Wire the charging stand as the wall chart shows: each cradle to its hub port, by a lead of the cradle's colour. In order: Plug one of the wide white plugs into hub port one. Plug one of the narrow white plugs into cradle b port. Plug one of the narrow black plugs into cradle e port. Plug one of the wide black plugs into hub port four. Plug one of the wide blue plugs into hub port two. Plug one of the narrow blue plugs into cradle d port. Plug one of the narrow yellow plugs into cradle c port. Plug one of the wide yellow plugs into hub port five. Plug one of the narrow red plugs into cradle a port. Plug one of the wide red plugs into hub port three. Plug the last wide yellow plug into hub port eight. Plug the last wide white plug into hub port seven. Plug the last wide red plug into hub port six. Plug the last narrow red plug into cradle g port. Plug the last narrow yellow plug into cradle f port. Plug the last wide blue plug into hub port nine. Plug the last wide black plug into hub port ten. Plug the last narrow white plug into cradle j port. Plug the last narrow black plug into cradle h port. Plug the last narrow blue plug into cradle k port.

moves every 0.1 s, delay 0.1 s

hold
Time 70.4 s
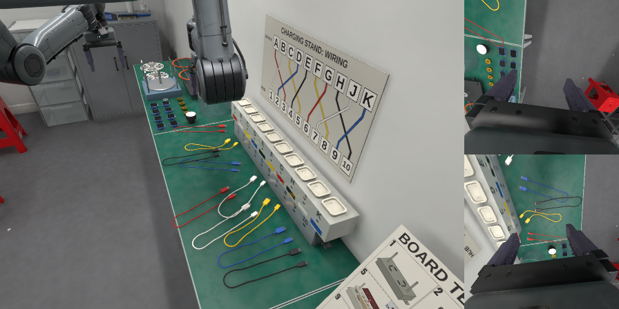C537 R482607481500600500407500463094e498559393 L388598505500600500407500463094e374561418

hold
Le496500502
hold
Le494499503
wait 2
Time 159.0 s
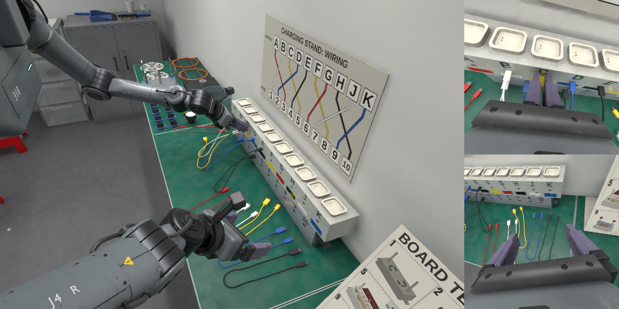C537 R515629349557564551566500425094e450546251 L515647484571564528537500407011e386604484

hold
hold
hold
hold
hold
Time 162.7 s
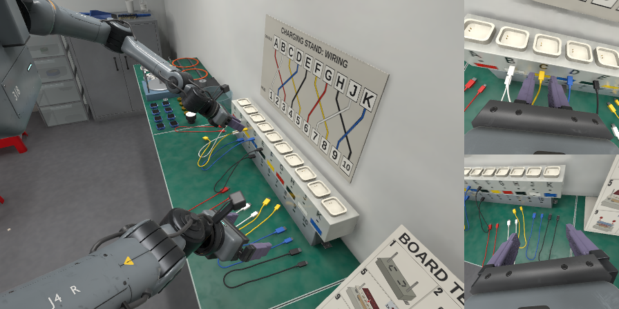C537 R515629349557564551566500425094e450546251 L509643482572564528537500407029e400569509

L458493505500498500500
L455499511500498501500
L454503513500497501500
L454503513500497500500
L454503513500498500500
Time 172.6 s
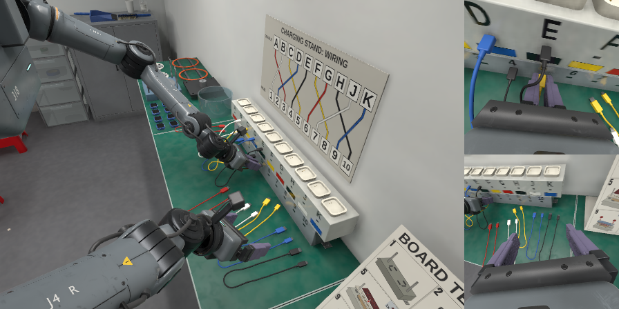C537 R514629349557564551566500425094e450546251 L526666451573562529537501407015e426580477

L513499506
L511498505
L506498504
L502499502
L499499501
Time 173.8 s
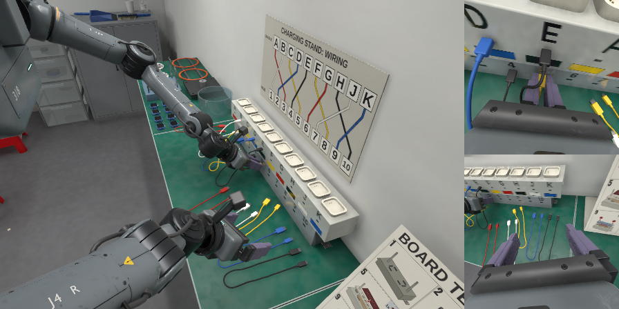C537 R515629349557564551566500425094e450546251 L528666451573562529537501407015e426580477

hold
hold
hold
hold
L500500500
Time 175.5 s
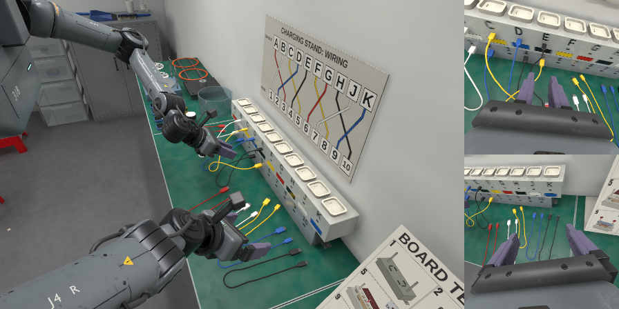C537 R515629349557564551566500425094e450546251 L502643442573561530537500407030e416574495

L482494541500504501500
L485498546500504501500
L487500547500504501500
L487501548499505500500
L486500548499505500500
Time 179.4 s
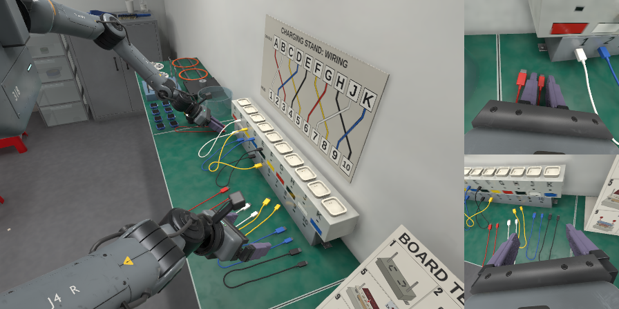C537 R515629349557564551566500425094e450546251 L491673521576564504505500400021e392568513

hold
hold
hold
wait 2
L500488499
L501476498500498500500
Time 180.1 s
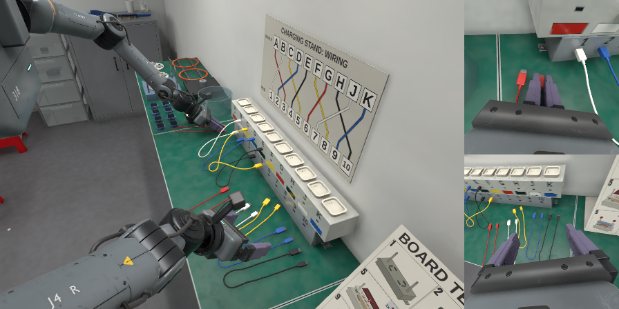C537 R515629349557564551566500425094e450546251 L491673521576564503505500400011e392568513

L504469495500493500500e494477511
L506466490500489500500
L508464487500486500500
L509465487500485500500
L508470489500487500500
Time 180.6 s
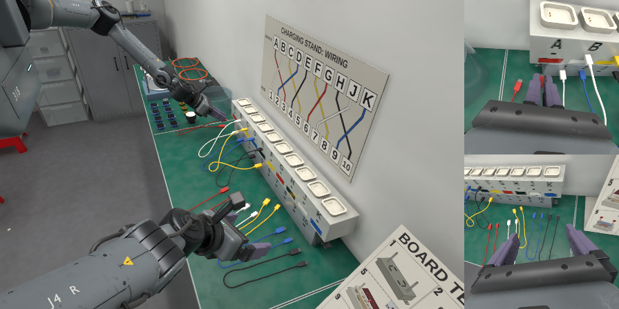C537 R515629349557564551566500425094e450546251 L494654517575564518523500403011e388557519

L508477492500490500500
L510488496500493500500
L511498500
L507501501500499500500
hold
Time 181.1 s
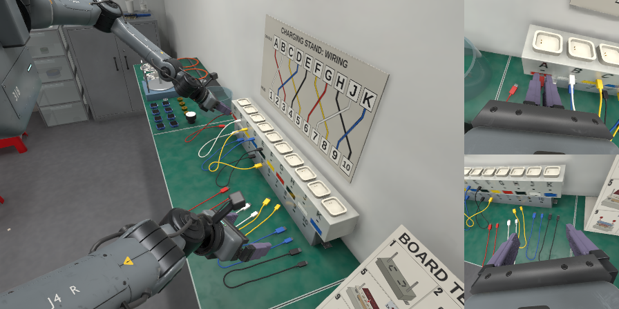C537 R515629349557564551566500425094e450546251 L499646514572564528536500407011e391555518

hold
L502501501
L505501502
L506500502
L505500502
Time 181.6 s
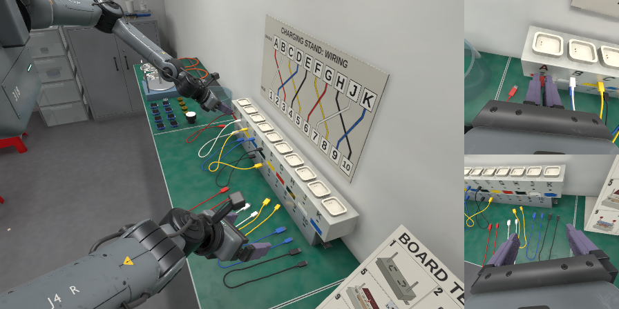C537 R515629349557564551566500425094e450546251 L500647515571564528537500407011e392555518

L507500502
L509499503
L512498504500499500500
L513497505
L512496505
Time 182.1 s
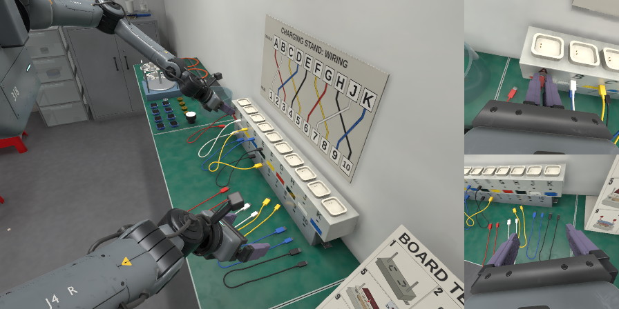C537 R514630349557564551566500425094e450546251 L502647516570566528537500407011e394555517

hold
L506496503
L502496501
L500496500
L499497499
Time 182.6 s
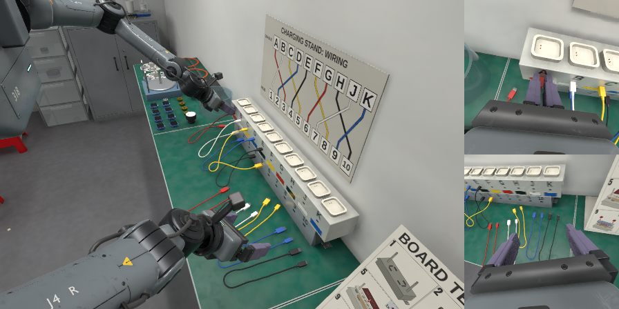C537 R515629349557564551566500425094e450546251 L502647516570565528537500407011e394555517

hold
hold
L498500500500501500518
hold
L498500499500500500500
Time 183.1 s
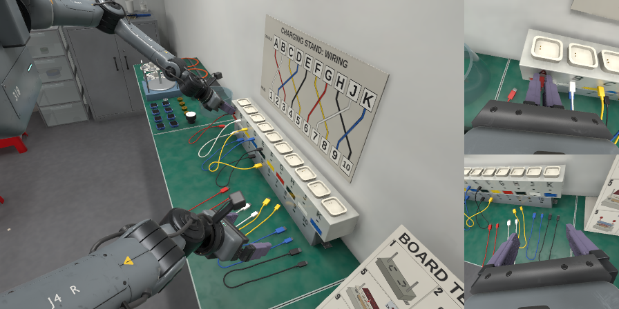C537 R515629349557564551566500425094e450546251 L502646516571565528537500407011e394556517

hold
L499500500
hold
hold
hold
L489493496e492492505
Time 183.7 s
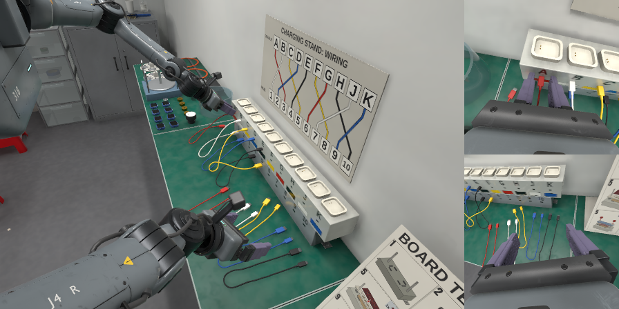C537 R515629349557564551566500425094e450546251 L502646516571565528537500407029e394555517

L479485493
L471483496
L466486499
L463492507500501500500
L461499515
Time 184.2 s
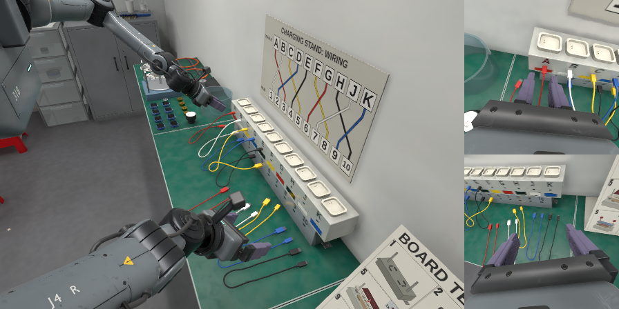C537 R515629349557564551566500425094e450546251 L490640513571565528537500407029e382550522

L460502519500501500500
L462503519500502500500
L470506514
L480508509
L491506504
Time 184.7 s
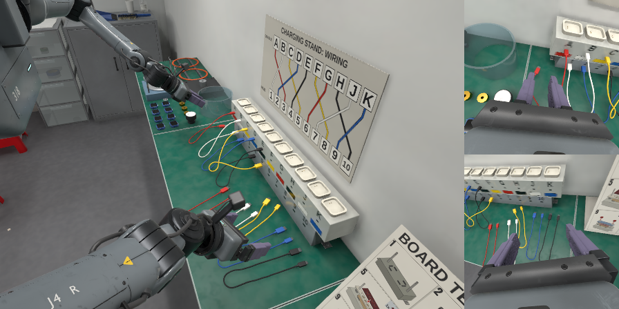C537 R515629349557564551566500425094e450546251 L469641522571565527535500406029e363547524

hold
L500500501500501500500
hold
L500500500
hold
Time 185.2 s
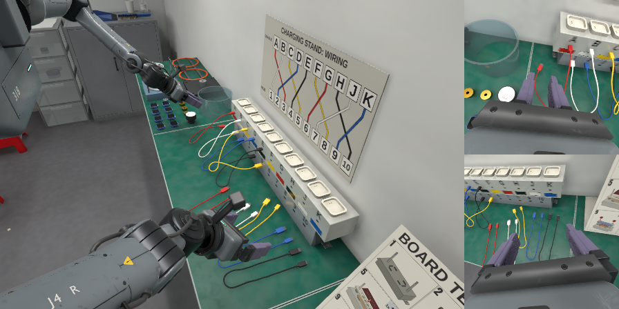C537 R515629349557564551566500425094e450546251 L467642523572565526534500406029e361547524

hold
hold
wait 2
L514502505500499500500
L528505510e528503499
L537506512500499500500
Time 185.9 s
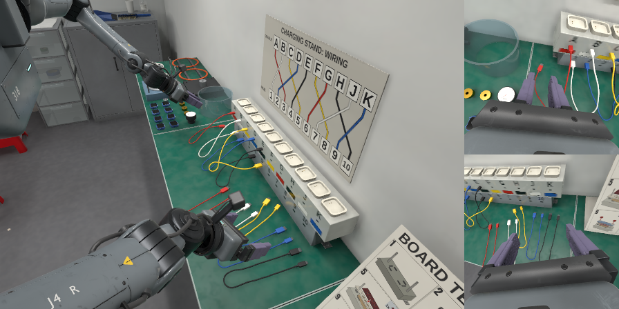C537 R514629349557564551566500425094e450546251 L469643524572565526534500406029e363548524

L536508513500499500500
L528516510500499500500
L520523507500499500500
L514528505
L509530503
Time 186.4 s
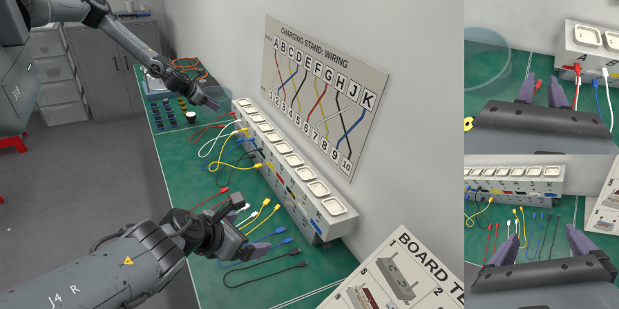C537 R515629349557564551566500425094e450546251 L486650530571565527536500407029e380553522

L507531502500499500500
L507531502
L506528502
L504525502
L502520502e512512490
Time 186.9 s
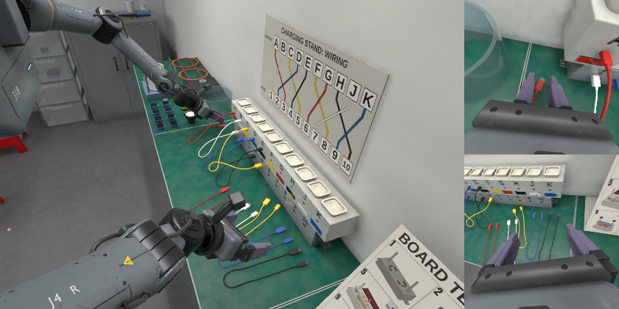C537 R515629349557564551566500425094e450546251 L491667532571565528537500407029e391564515

L501513501
L501506500
hold
hold
hold
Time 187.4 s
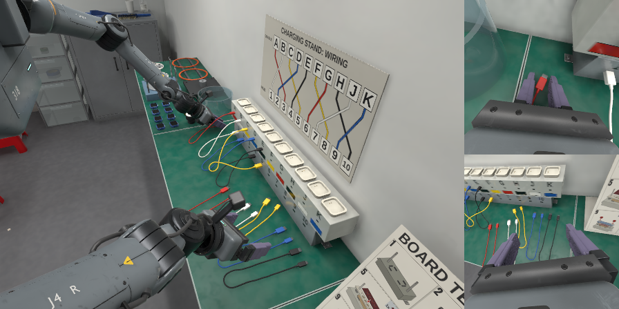C537 R515629349557564551566500425094e450546251 L491673532571565528537500407029e394569512

hold
hold
L499499501
hold
L500500501
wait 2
L500500500500500500470
hold
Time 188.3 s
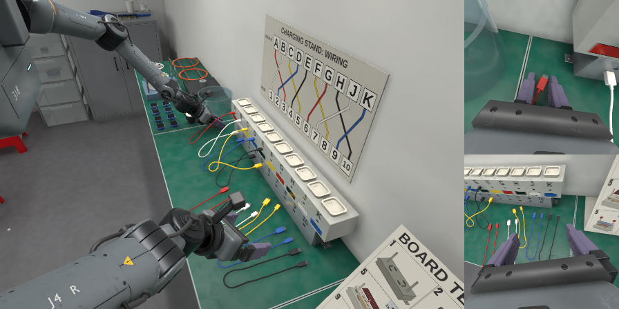C537 R515629349557564551566500425094e450546251 L491673532571565528537500407029e394568512

hold
hold
hold
hold
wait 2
L489492496
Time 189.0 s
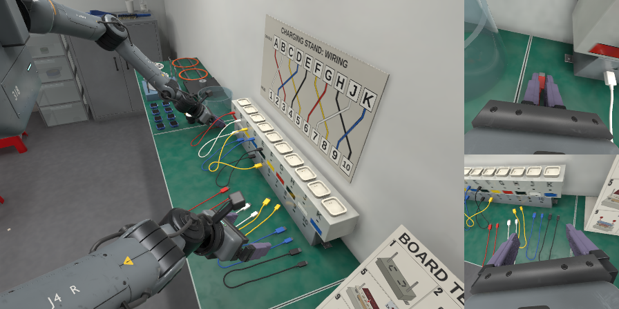C537 R515629349557564551566500425094e450546251 L491673532571565528537500407015e394568512

L479482492
L480472494
L488463496
L496454498
L500450498
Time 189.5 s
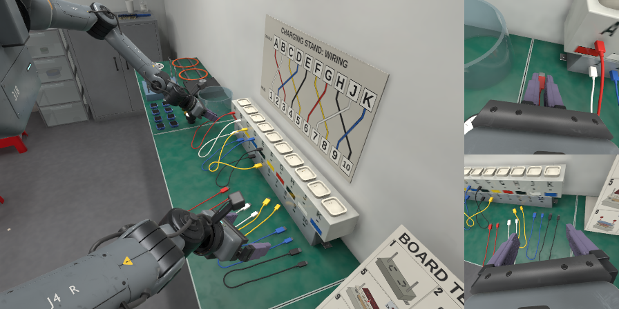C537 R515629349557564551566500425094e450546251 L483661529571564528537500407015e384559519

L505454489500500500500
L511463478e497483504
L517479465e514492499
L522493456
L523500451
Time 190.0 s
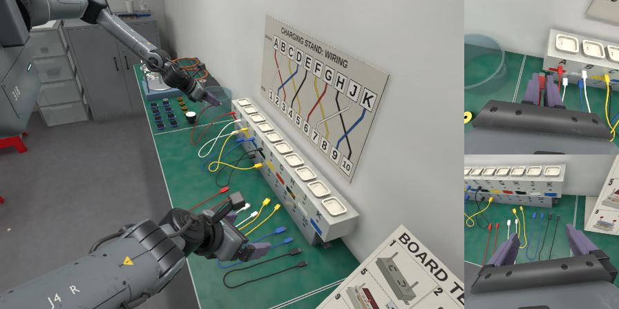C537 R515629349557564551566500425094e450546251 L488640520571564528537500407015e379549523

L522501451
L521500451
L522500451
L522500451e534510482
L521501453e534510479
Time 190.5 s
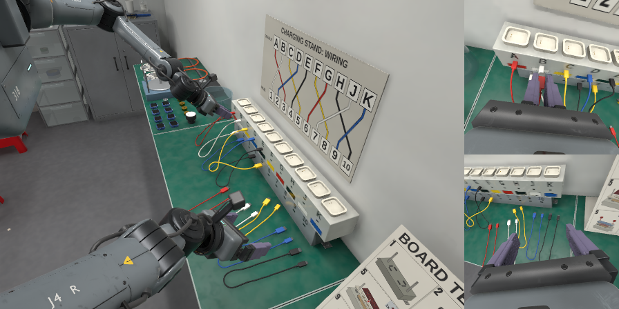C537 R515629349557564551566500425094e450546251 L500640493571564528537500407015e397555516

L520510458e532514477
L516522464
L508536479
L503545494
L501542504
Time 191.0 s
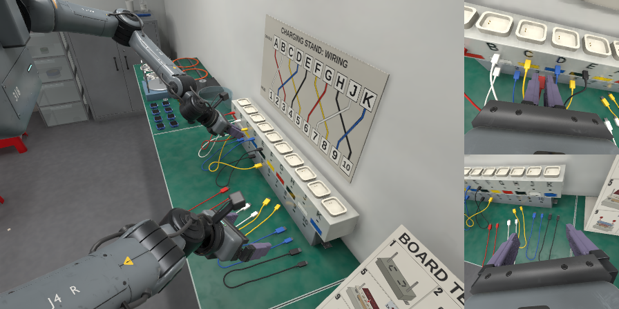C537 R515629349557564551566500425094e450546251 L510650473571565529537500407015e413563504

L503531507
L507518510
L510509511
L507503508
hold
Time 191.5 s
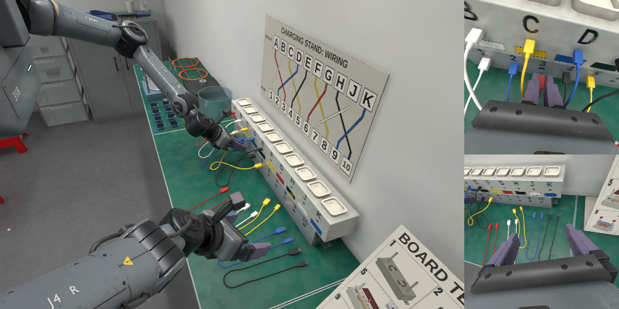C537 R515629349557564551566500425094e450546251 L513664476571564528537500407015e416570498

hold
hold
hold
L501500500
L503501500
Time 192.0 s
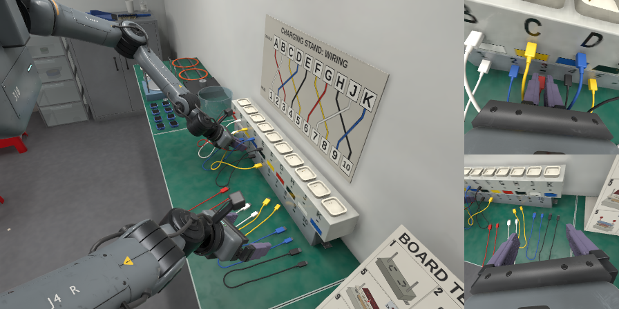C537 R515629349557564551566500425094e450546251 L514664477571564528537500407015e416570498

L504501501
L505500502
L508499503
L511499504
L513499505
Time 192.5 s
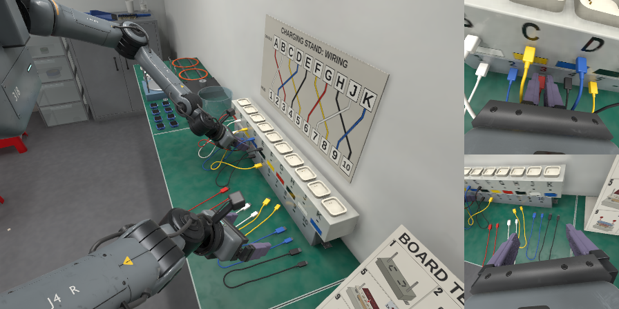C537 R515629349557564551566500425094e450546251 L516665478571565528537500407015e417570497

L514499506
L512499505
L511498505
L507498503
L502498501
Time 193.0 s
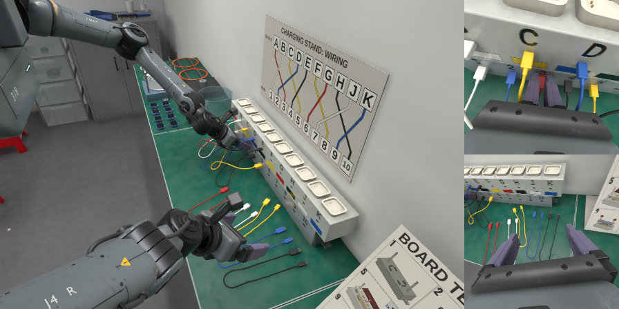C537 R514630349557564551566500425094e450546251 L517665478570566528537500407015e418570496

L500498500
L498498499
hold
hold
hold
